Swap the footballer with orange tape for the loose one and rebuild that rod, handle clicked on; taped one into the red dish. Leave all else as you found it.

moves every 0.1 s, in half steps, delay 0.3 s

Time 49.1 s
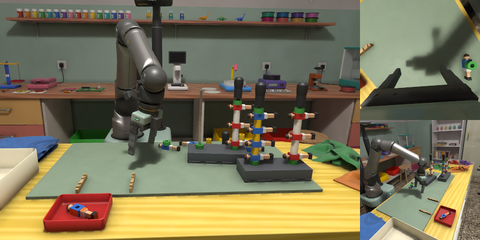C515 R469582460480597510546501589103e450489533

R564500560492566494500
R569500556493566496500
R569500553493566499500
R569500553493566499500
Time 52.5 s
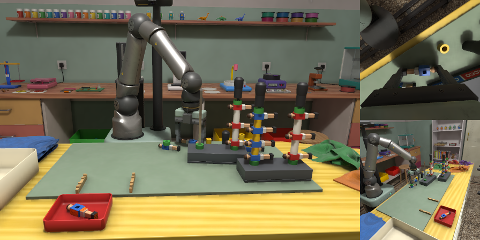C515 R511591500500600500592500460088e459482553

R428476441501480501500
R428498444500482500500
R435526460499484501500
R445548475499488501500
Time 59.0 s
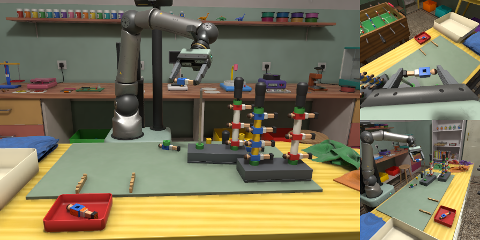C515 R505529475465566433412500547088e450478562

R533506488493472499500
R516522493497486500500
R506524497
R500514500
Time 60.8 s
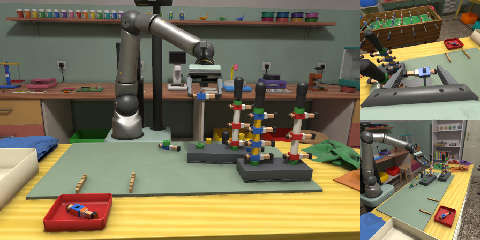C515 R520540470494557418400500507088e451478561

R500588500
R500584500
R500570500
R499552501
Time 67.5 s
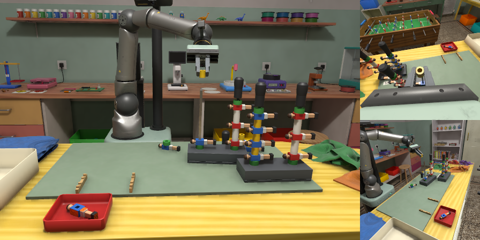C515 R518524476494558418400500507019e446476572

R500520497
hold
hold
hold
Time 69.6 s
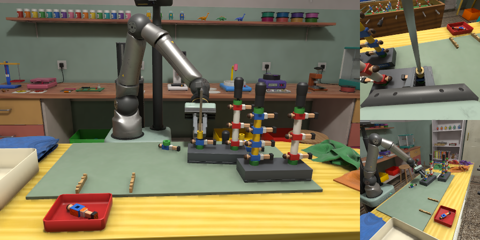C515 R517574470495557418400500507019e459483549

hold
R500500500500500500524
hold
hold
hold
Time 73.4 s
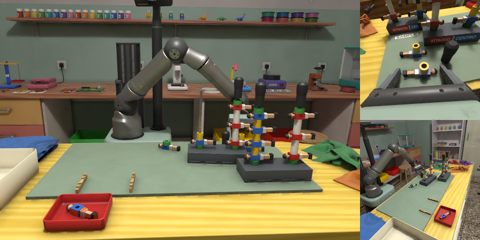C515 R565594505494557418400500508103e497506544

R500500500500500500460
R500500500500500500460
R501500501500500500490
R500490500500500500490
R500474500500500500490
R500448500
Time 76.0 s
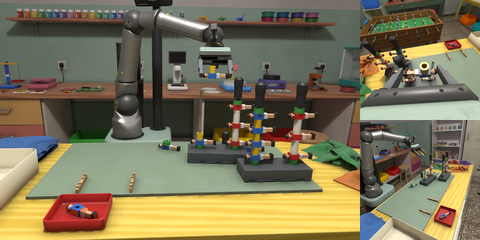C515 R528525481494557418400500507088e450477567

R497530480
R500524494
R501512499
hold
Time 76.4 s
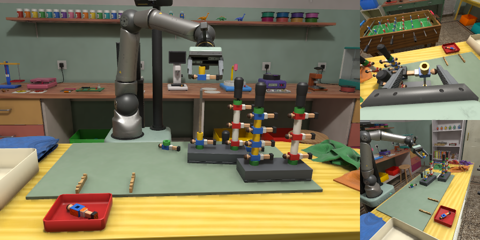C515 R520526470494557418400500507088e449477566

hold
R500510503
R500520503
R500526500
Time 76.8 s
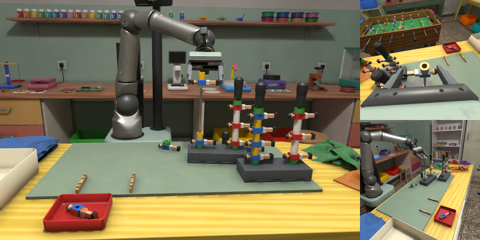C515 R520529469494557418400500507088e449477565

R501532499
R500550500
R500568500
R500578500
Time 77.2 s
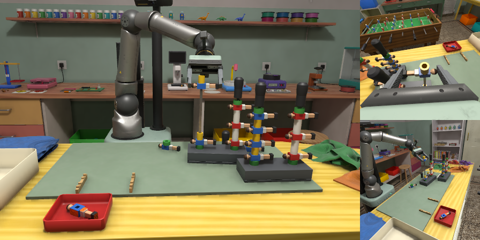C515 R520533470494557418400500507088e450477564

R500586500
R499586501
R500584500
R500568500
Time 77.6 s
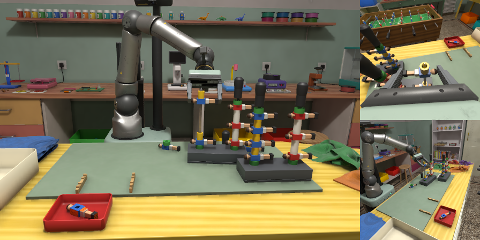C515 R520545470494557418400500507088e452479560

R500550500
R500532503
R501520501
R500508500
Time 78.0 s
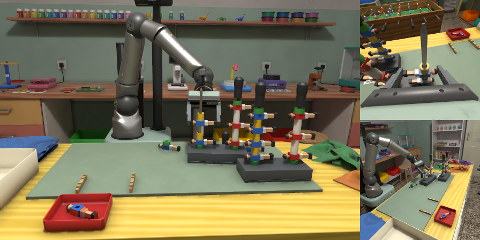C515 R520565469494557418400500507088e457481553

hold
hold
R500500500
R500500500500500500515
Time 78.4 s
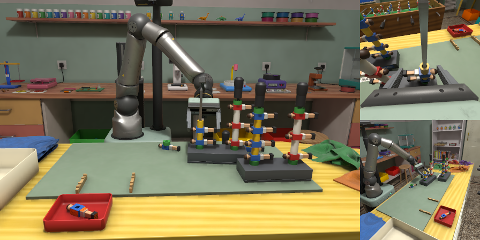C515 R520570470494557418400500507088e459482551

hold
hold
hold
R500500503
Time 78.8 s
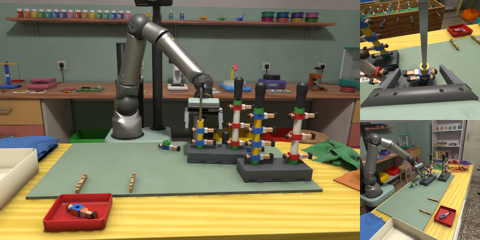C515 R520570470494557418400500507103e459483551

R500496517
R505490534
R524488550
R543494556
R570502549
R590510538
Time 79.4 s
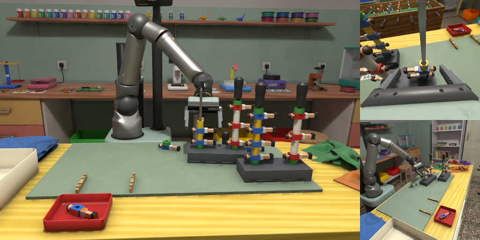C515 R521569474494557418400500507103e458482553

R599516532e563536461
R599514532500498500500e565540464
R599514532
R599516532
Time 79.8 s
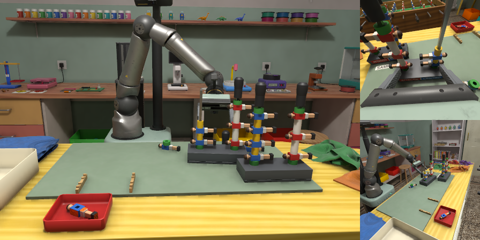C515 R535569484494557418400500507103e466485551

R590526529
R576534523
R548538515
R521534507
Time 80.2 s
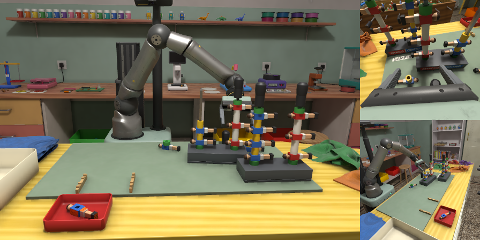C515 R557572491494557418400500507103e482494544

R506520503
hold
R499500499
hold
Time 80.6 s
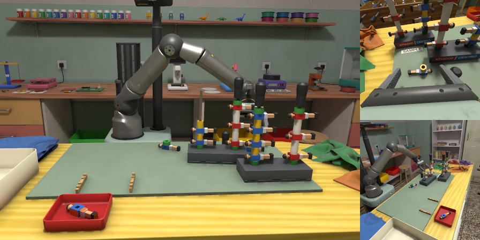C515 R569580495494557418400500507103e493503543

hold
R500500500
R499508496
R499520487
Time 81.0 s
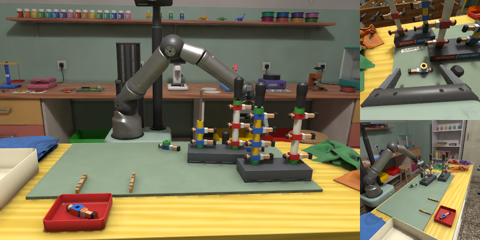C515 R569581495495557418400500506103e493503543

R499534479
R500546472
R500548472
R499538479500498500500
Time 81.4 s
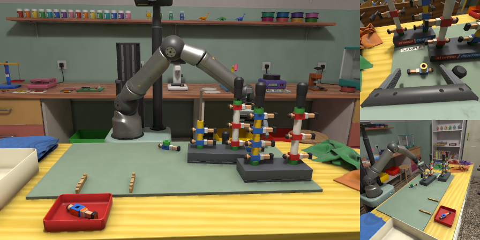C515 R569584493495557418400500506103e494504542

R499522490
hold
hold
hold
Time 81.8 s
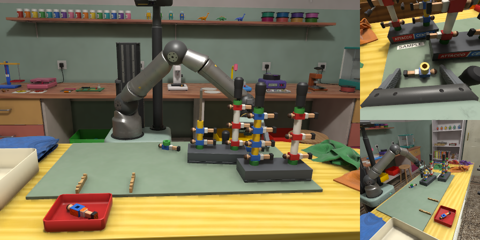C515 R569592488495557418400500506103e496509538

R500500500500500500460
R500500500500500500460
R500500500500500500460
R500500500500500500490
R500490500500500500490
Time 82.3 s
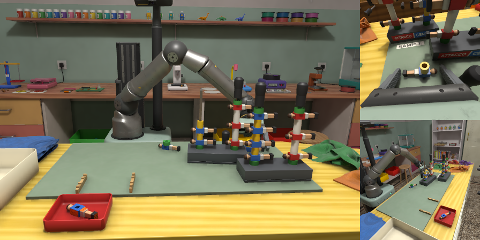C515 R568594488495557418400500506103e497509538

R500474500500500500490
R500450500
R500424500e473472507
R500404500
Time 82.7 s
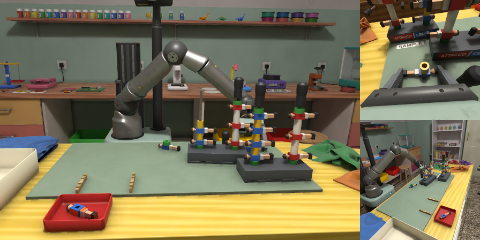C515 R568593488495557418400500506088e496509538

R500398497
R500398500500502500500
R500398500
R496400499
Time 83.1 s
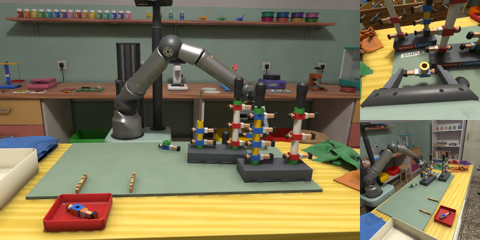C515 R569577488495557418400500506088e491502540

R487400496
R473404493
R455412491
R438426485
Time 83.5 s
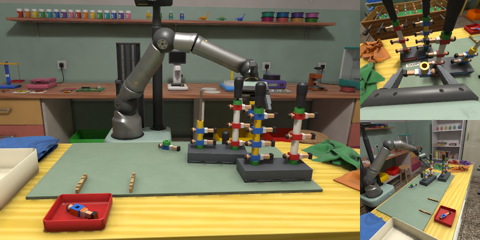C515 R568554488495558418400500506088e485496545

R424442482
R412458482
R405468481
R404474479
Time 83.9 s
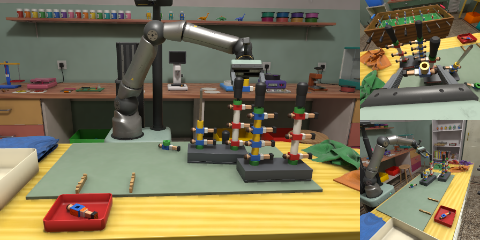C515 R561537486495557418400500506088e474488550

R404476479
R411480475500502500500
R424484468
R447494463
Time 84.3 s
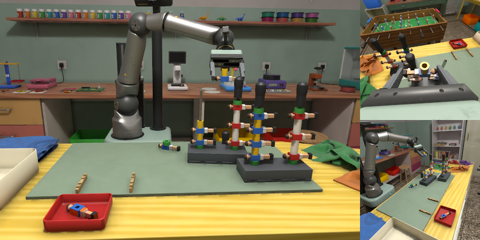C515 R541528481495557418400500506088e457480559

R472508460
R492522466
R499530482
R500524494
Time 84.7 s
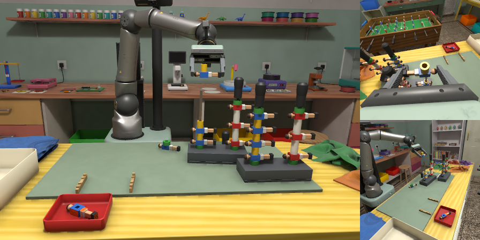C515 R521524474494557418400500507088e448477568

R500512500
hold
hold
hold
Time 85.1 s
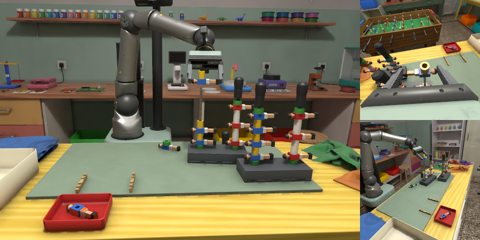C515 R520529470494557418400500507088e449477565

R500510500
R500520500
R500526500
R500530500
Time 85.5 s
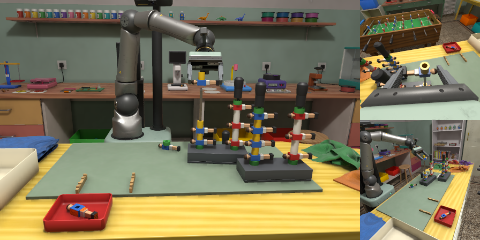C515 R520530470494557418400500507088e449477565

R500548500
R500566500
R500578500
R501580501
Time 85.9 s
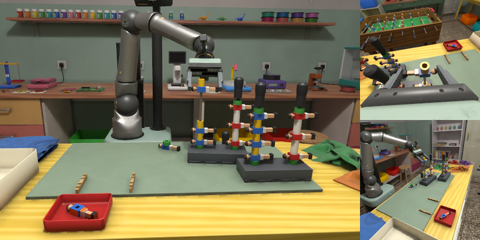C515 R520535470494557418400500507088e450477564

R500566500
R500548500
R500532500
R500520500
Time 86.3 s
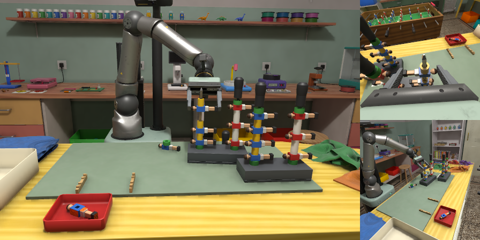C515 R520553470494557418400500507088e453479559

R500510500
hold
hold
R500500500500500500515
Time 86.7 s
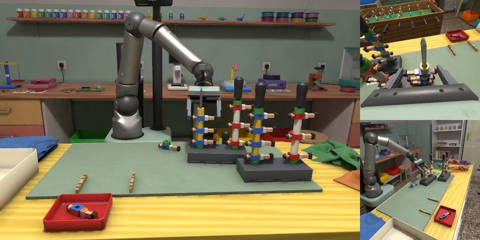C515 R520559470494557418400500507088e455480556

hold
hold
hold
R500498503
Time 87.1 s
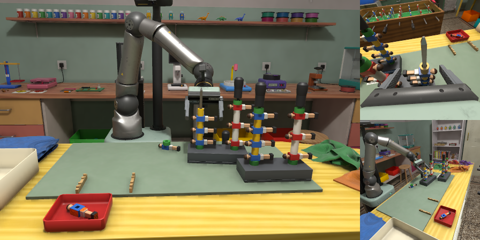C515 R520560470494557418400500507103e455480555

R500494517
R500492534
R488496551500504500500
R473506561501512501500
R448524562500520500500
R429542556500526500500
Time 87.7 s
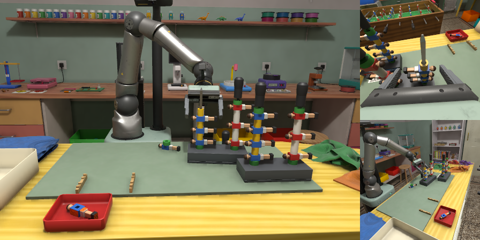C515 R520559473494557418400500507103e454480558

R419550554500528500500
R420554550501528501500
R432562542501524501500
R447572532500520500500
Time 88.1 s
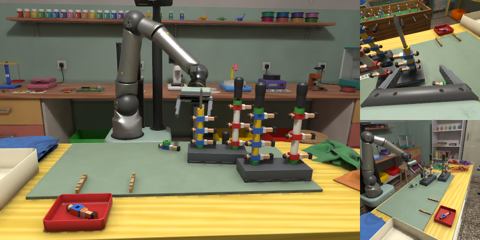C515 R510564487483557420402500520103e452478564

R469564519500512500500
R487544507
R497524503503502500500
hold
